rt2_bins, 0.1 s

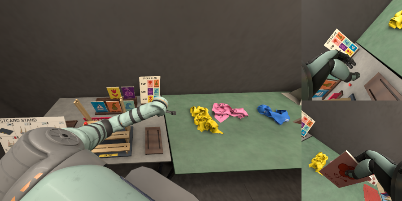R 450 -331 580, 16 5 -99, 95 25 17, 3, tips 13 31 105, 21 46 106, 6 47 106. L 450 186 227, 0 0 -100, -88 -48 0, 22, tips 13 -22 104, 20 -57 106, 5 -57 105. Base. Head 28 44. Camera 68 37 747, 63 34 -70, 47 -88 0

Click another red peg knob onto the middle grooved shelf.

0 128 128 128 128 128 128 255 128 128 128 128 128 128 128 128 128 128 128 128 128 128 128 186 128 128 128 128 128 128 128 128 128 128 128 128 128 128
